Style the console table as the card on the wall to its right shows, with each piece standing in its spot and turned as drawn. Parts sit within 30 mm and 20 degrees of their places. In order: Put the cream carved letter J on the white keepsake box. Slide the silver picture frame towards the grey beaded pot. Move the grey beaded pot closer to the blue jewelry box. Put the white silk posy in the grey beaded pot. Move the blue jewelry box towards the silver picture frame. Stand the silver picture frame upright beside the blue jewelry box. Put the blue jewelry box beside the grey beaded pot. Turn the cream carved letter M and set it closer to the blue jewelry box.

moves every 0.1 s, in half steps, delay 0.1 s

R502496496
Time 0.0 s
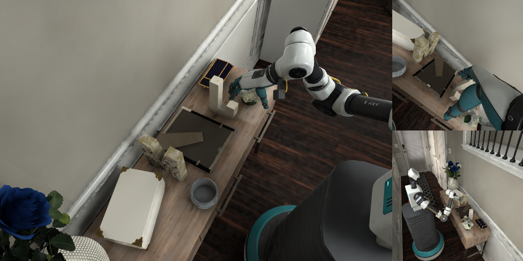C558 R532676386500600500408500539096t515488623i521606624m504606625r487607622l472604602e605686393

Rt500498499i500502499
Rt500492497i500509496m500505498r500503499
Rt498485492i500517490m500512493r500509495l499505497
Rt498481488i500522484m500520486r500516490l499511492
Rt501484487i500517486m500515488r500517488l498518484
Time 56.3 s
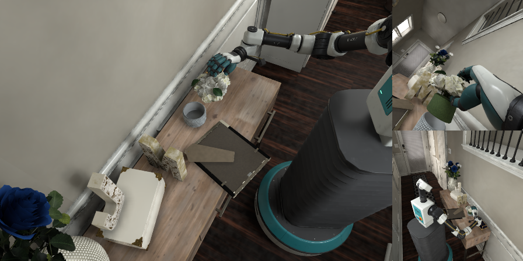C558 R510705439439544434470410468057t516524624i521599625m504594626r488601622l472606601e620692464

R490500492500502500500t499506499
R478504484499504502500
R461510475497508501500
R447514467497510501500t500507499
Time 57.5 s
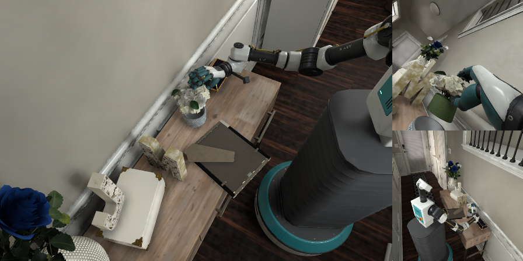C558 R490710428430541441469409474056t515525624i521598626m504593626r488601622l472606601e605698448

R500508496501502498500
R500522496503504499500
R500534496503504499500
R500540496503504499500
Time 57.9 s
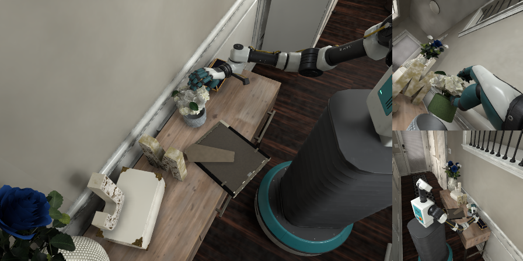C558 R490713428429541443468409474056t515525624i521598626m504593626r488601622l472606601e605698448

R502540496
R503540497
R503542499
R501540498t500505499
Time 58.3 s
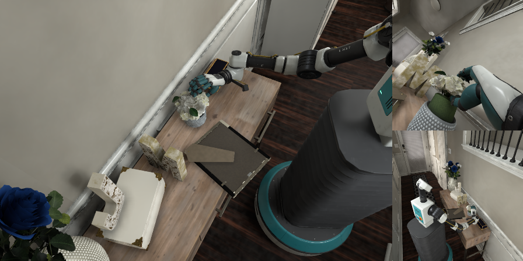C558 R489722428428542444467409474055t515525624i521598626m504593626r488601622l472606601e602698445

R501532498
R502520496t500504499m500497500
R498494495t500501500i500499500m500499500
R493472491t500499500i500501500m500501500r500501500l500501499
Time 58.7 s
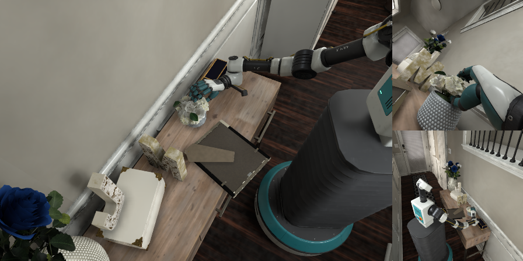C558 R489731428428542444467409474055t515525624i521598626m504593626r488601622l472606601e597695443

R494472493t500497500i500503500m500504500r500504500l500503498
R498480495t500499500i500501500m500502500r500501500l500501499
R501484498t500498500i500502500m500503500r500502500l500502499
R504484500t500490501i500505498m500506500r500506498l500506496
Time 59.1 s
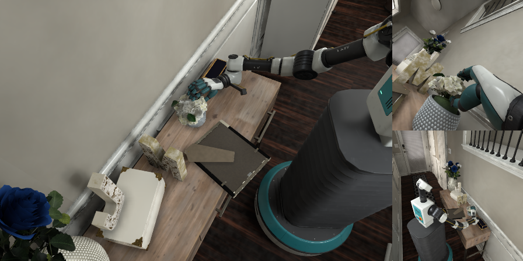C558 R488727427429542444467409474061t515522624i521600626m504595626r488604622l472608599e598696443

R507484503t501470500i500517491m500516497r500516492l499513489
R511486505t500474500i500505498m500505500r500504498l500503498
R516488509t500475498i500513492m500512496r500510493l499507493
R520490510i500508495r500507495l499506494
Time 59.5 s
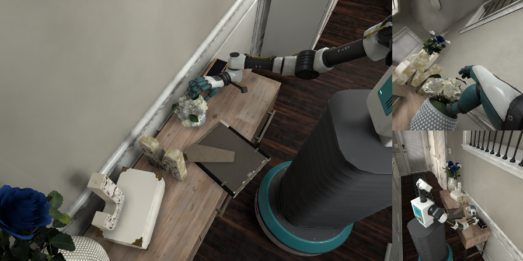C558 R489724428429543445467409473095t515499625i521611621m504607624r488614617l471617592e601697445

R521492511i500506496m500505498r500506496l499505495
R524492515t500498499i500498501m500497501r500498502l500499501
R525494517i500493505m501495503r500493505l501495505
R524494516i500491506r500492505l501493507
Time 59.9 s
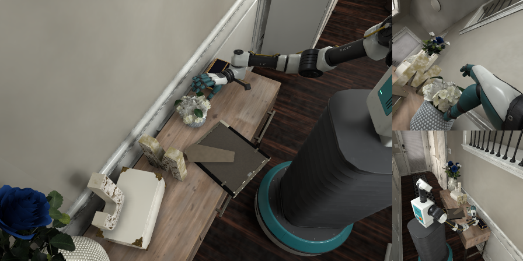C558 R493723431429543444467410473096t515487623i521617617m504611623r488619614l471621588e606698448

R516496509i500493505r500492505l501493507
Rl500492507
Rl500492506
Rl500494504
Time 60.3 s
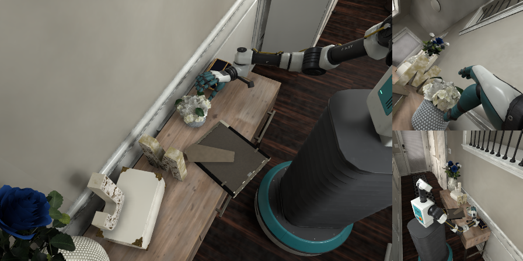C558 R496723433428542444467409474096t515486622i521609623m504608625r488611620l472613596e609698450

R504494500
R513482505l500499501
R519468512501500498500t500499500
R520464519505500489500
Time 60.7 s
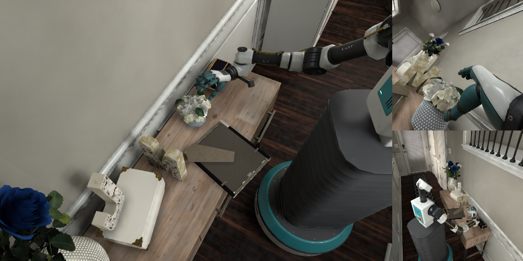C558 R497722433428542444467409474096t515487622i521608623m504608625r488609621l472606601e611699451

R520468524510502480500t500499499i500501499m500501499r500501499l500501499
R513484525516508472500
R504498528518514467500t500498499i500502499m500502499r500502499l500503498
R503500529518522468500t500498499
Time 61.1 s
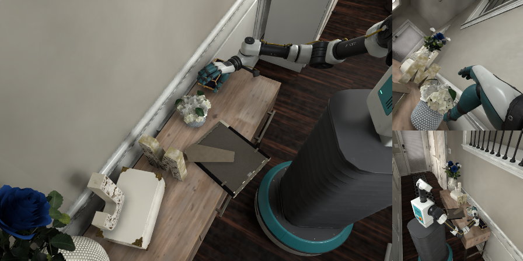C558 R501717439433553448457415469096t515486622i521608623m504608624r488609621l472605601e619697457

R504498532515526474500i500501499m500502499
R508496532511528479500
R512494529507530483500t500499499i500501499r500501499
R517494527505532487500
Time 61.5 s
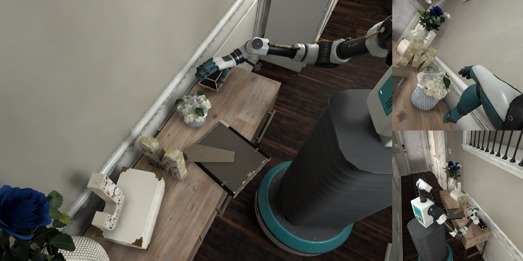C558 R502718447441574467433432470096t515484621i521609622m504611623r488611620l472609599e624698458

R518496525504532491500t500498499i500502499m500501499r500501499l500501499
R520500524501532492500t500499500i500501500
R522504525501534492500t500499499r500501499
R524508525501534492500t500499500
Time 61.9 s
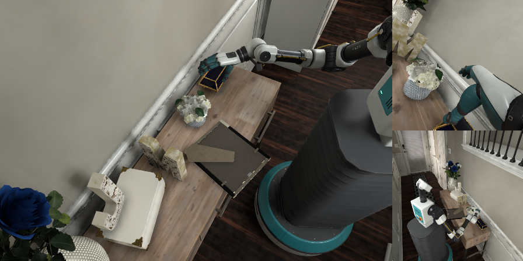C558 R505718453441578481423438484096t515483620i521611621m504611623r488611619l472608600e631702455

R527512524501534492500t500499499i500501499m500501499r500502499
R530516528500538494500
R528520531500540494500t500499499m500502499l500503498
R529526534503542493500
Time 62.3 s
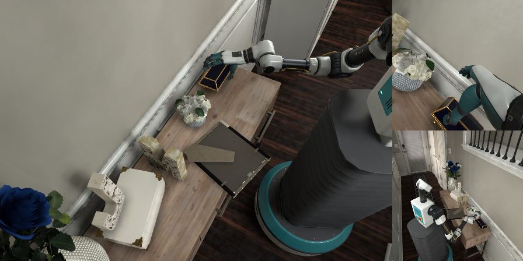C558 R511720461443582498418443507096t515482619i521612621m504612622r488613618l472607600e637706449

R526528537505542493500i500501500l500504497
R523528538504542495500
R518522536504538495500l500501499
R512516529505528498500
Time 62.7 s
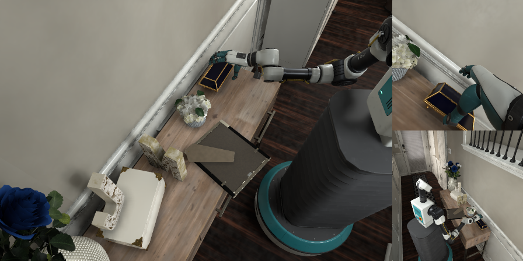C558 R516724468447584514421445528096t515481619i521613620m504614621r488613618l472610598e639709442

R506508518504520500500
R503504508l499503498
hold
hold
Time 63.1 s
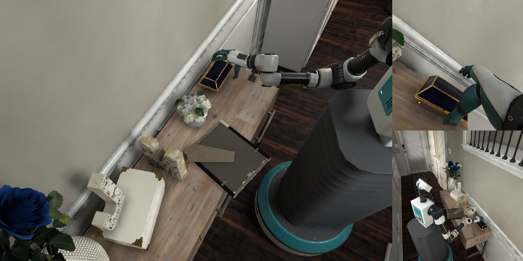C558 R519728474452584526427445541096t515481619i521613620m504614621r488613618l473609599e638710439

Rl499500500
Rl500499500
hold
R499498497
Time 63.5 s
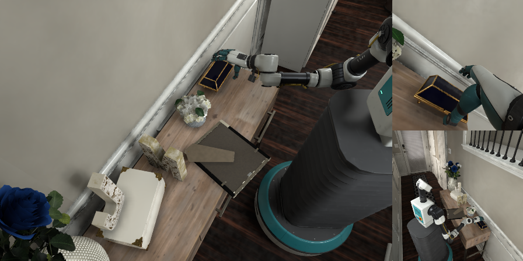C558 R519728475452584526427445541096t515481619i521613620m504614621r488613618l472610598e638710439

Rl500501500
Rl500500501
R501498498
hold
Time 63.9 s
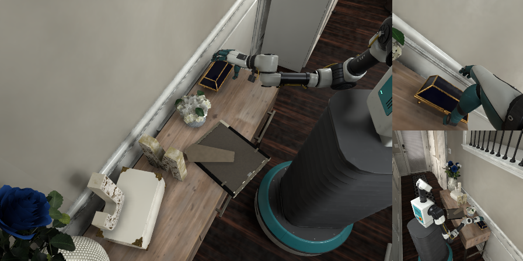C558 R519728475452584526427445541096t515481619i521613620m504614621r488613618l472611598e638710439

hold
R492514503l500501499
R482530507
R473544513
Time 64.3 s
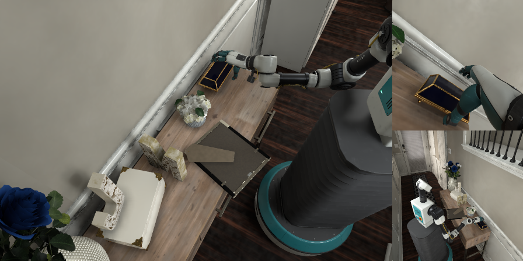C558 R518731475452584527427445541096t515481619i521613620m504614621r488613618l472610598e637710439

R467550517
R472548514
R479536509
R490518504
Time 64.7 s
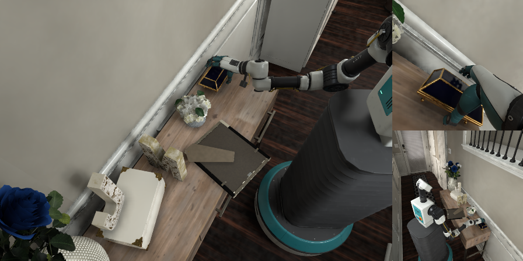C558 R511741479452584526427446541096t515481619i521613620m504614621r488613618l472609599e630710437

hold
hold
Rt500504503i500493504m500494504r500494503l500492505
Rt500510505i500486505m500488504r500488504l500487508
Rt500511505i500485504m500488503
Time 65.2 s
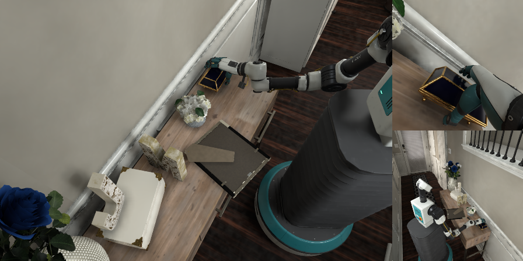C558 R510743479452584526427445541096t515481619i521612621m504613622r488613618l472607600e628710437

Rt500511503i500487502m500488501r500491501l500490505
Rt500509501i500498500m500487500r500487500l500491503
Rt500497499i500506499m500487500r500488500l500490502
Ri500501500m499500500r500494500l500496501
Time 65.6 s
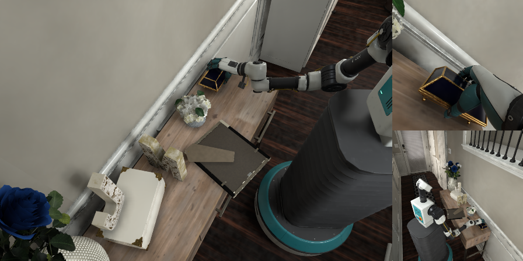C558 R510743479452584526427445541090t516493624i521598625m504597625r488598621l473591608e628710437

Rt500512502i500489501m500499500r500498500l499507498
Rt500532504i499480502m500497500r500498500l499509497
Rt500523504i500487501m500495500r500496501l499506498
Rt500524504i500483500m500487500r500493501l500498501
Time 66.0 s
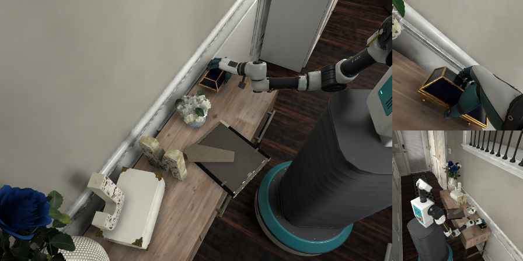C558 R510743479452584527427445541087t516494624i521595626m504595625r488595621l472591609e628710437

Ri500481500l500499500
Rt500526504r500494501l500496501
R501496498t500530503l500497501
R501484498t500533504r500495500l500496501
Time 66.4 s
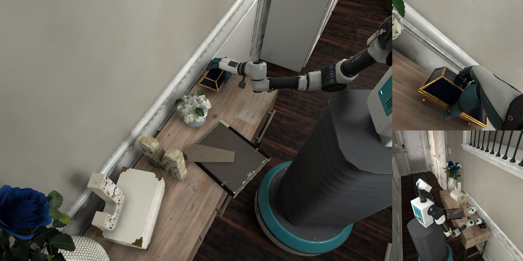C558 R510743479452584526427445541089t516490624i521594626m504594625r488595622l472591608e628710437

R501468498
R500446496502498501500t500533503i499480500m500487499
R501438492502494501500
R508450486500484500500t499536503i500478500m500486499r500494500
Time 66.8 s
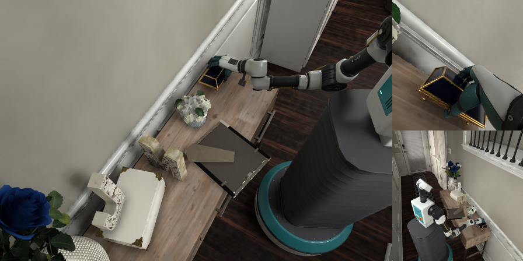C558 R511738479453584526426446541087t516492624i521594625m504595625r488595622l472587609e629710438

R513470479500474500500
R515480476502470501500t499537502i500477499r501493500
R512484477502472501500t499539502i500476500m501485499
R510486480500480500500
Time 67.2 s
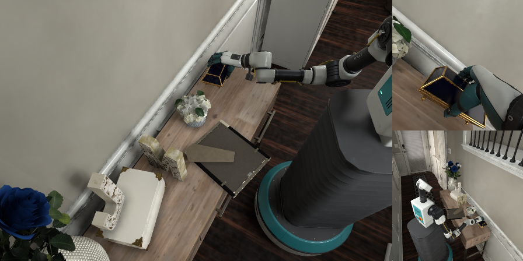C558 R512732476449584519421446530087t517493624i521594625m504595625r487595622l472587609e634709443

R506488485499486502500t498540501i500475499m500484498r500492500
R504492491
Rt498541501i499474499
hold
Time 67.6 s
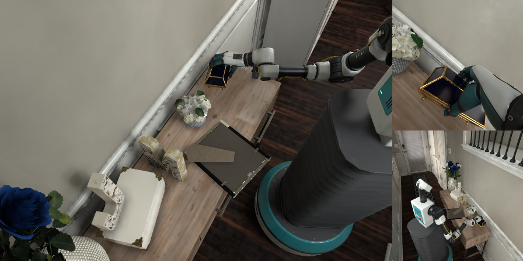C558 R513730472447584512418445519085t517494625i521594625m504594625r487594621l472587609e637707446

hold
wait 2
R503492499
hold
hold
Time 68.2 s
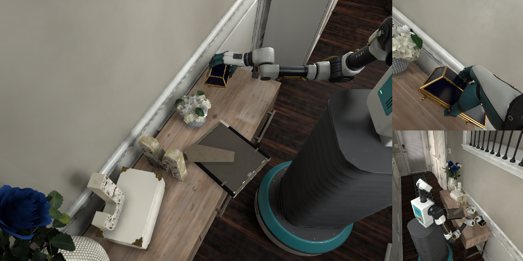C558 R513730472447584512418445519085t516494625i520594625m503594625r487594621l472587609e637707446

Rt497540501i500474499m501484499r501492500
hold
hold
B500504496
B501512490
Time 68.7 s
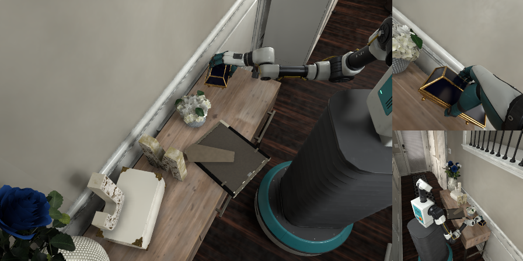C558 R514730472447584512418445519085t516494625i521594625m504594625r487594621l472587609e637707446

B502521483
B502529476
R500492494 B503537470
B504545463
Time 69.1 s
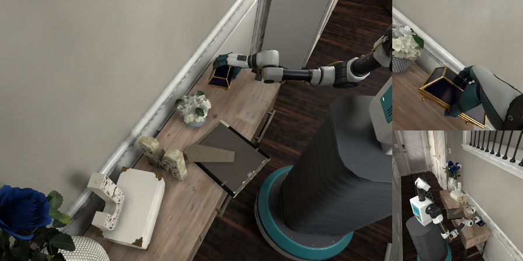C558 R519730470447584515420445524085t516494625i521594625m504594625r487594621l472587609e640708437

B505551458
B505555454
B506560450
B507564447
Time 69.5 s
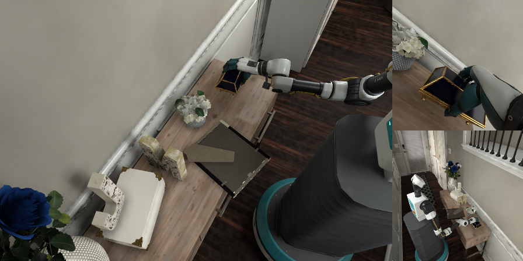C558 R530730462450584522424445534085t516494625i521594625m504594625r487594621l472587609e645707415

R499496497501500498500 B507567444
Rt497539501i500473499 B507569442
B507568443
R500496500 B507568444
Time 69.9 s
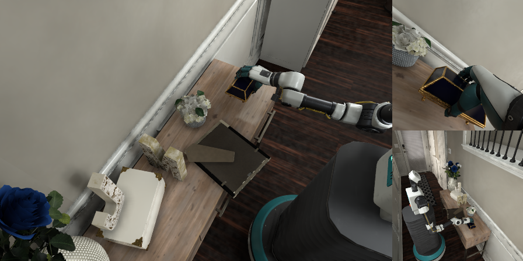C558 R543729450455584531430446547085t515494624i521594625m504594625r488594621l472587609e648707385

B507567444
B507564446
B507560450
B506556454
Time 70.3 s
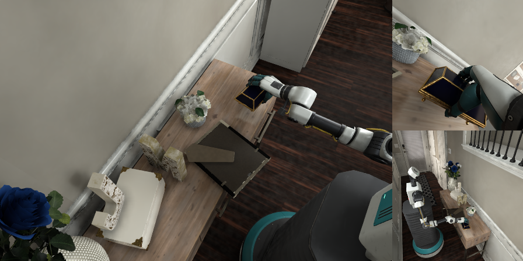C558 R553730437461584538439446558085t515494624i521594625m504594625r488594621l472587609e646707355

B504549459
Rt499539501 B503542465
B503536470
B502528477
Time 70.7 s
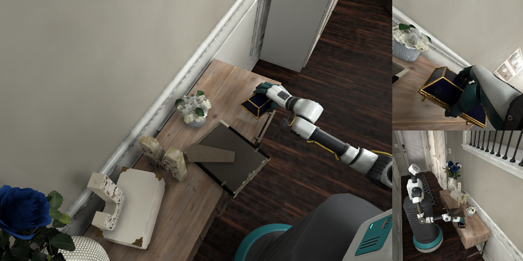C558 R558730426466584542447446565085t515494624i521594625m504594625r488594621l472587609e641707332

B501520483
B501511491
hold
Rt500538502
